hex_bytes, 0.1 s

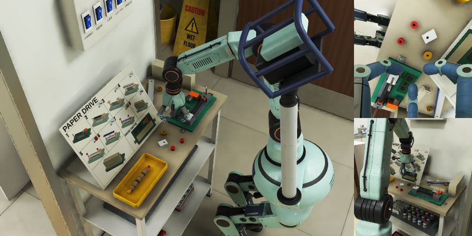R -18 1160 1110, 0 100 0, -85 0 52, 39, tips 0 -27 133, 24 14 133, -24 14 133. Base. Camera 1272, 0 72 69, 100 0 0

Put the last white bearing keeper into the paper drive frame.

87B83E8767FF80558DBA3800800800800800800800800800800800800
